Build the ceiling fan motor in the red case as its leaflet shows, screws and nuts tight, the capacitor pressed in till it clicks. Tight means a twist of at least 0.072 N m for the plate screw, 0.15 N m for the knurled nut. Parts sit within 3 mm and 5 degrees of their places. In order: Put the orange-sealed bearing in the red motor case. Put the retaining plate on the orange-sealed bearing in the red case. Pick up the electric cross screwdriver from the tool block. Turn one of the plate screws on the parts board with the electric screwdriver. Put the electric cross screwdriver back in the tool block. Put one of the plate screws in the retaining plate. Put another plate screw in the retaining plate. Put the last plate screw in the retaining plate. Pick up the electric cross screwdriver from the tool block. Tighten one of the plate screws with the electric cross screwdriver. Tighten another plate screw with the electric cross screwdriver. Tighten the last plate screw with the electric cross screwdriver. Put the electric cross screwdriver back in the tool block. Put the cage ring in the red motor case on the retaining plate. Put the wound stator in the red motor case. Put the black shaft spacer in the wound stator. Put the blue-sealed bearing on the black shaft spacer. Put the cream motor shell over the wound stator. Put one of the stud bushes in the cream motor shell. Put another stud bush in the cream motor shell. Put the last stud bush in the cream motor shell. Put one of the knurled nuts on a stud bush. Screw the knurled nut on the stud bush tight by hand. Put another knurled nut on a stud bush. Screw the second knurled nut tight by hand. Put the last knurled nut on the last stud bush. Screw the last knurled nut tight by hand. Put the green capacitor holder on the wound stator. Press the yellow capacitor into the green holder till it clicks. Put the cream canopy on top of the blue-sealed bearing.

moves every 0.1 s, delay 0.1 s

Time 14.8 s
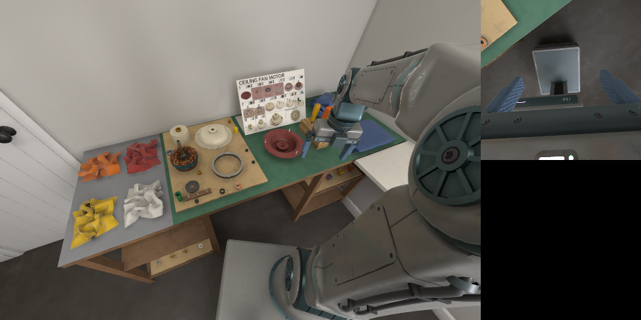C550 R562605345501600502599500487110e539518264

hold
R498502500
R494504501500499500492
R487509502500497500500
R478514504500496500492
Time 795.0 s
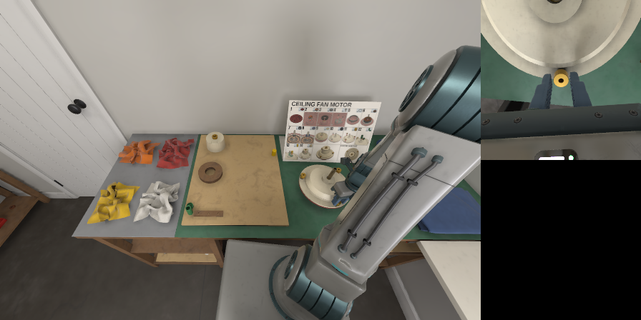C550 R592659331500600502598500521025e561527295

R500500501500482500500
R500500501500482500500
R500500500500483500500
R501500500500488500500
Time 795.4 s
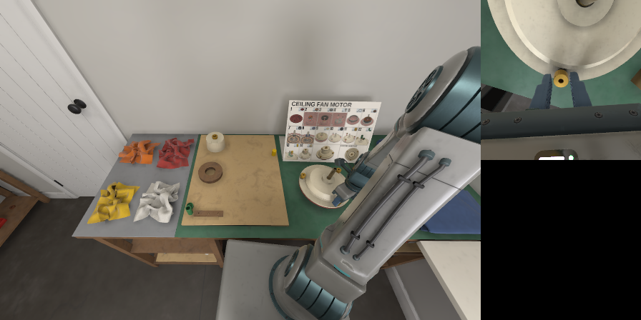C550 R592659331499600502589500546025e562527294

hold
R500500500
R500500500500500500474
hold
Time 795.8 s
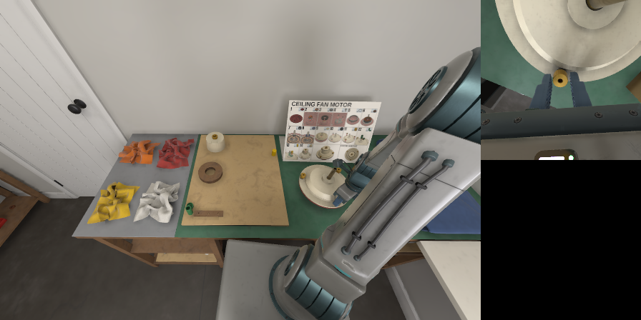C550 R592659331499600502585500553025e563527294

R500500500
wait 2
R500500500500504500500
R500500500500508500500
R500500500500511500500
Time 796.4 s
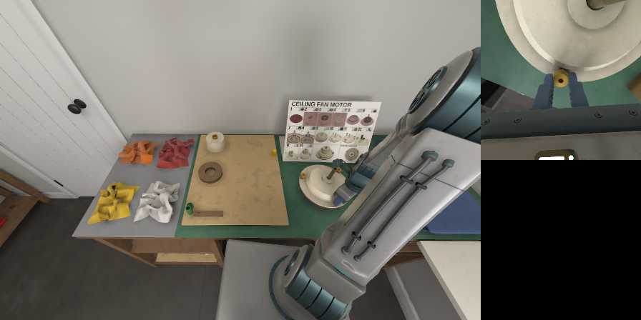C550 R592659331499600502586500551020e563527294

R500500500500511500500
R500500501500511500500
R500500501500511500500
R500500501500511500500
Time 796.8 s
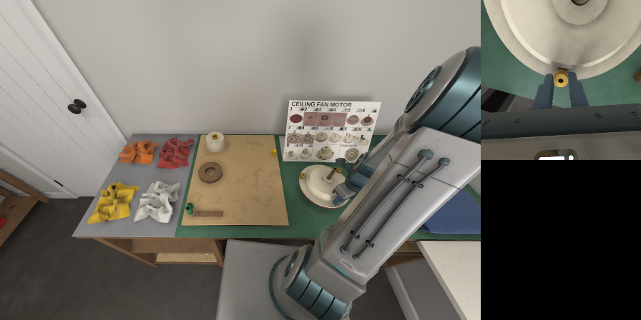C550 R592659331500600502593500537020e562527295

R500500501500511500500
R500500501500511500500
R500500500500512500500
R500500500500512500500
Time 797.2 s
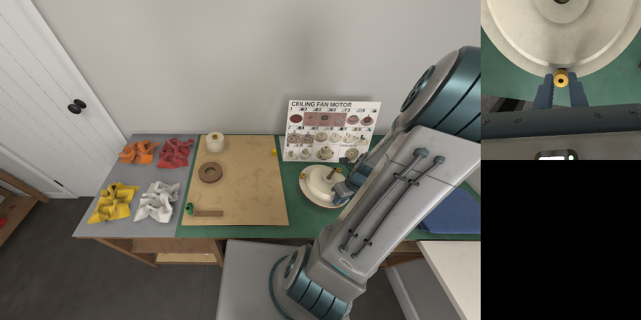C550 R592659331500600502598500522020e561527295

R500500500500511500500
R500500499500509500500
R500500499500506500500
R500500500500504500500
